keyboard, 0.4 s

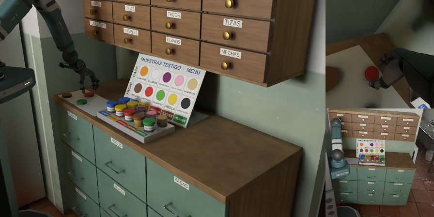R -397 611 1760, 0 100 0, 58 0 82, 57, tips 15 10 124, 21 83 125, 4 83 126. Base. Camera 1500, 0 38 92, 100 0 0

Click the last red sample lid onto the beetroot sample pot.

> a1 f1
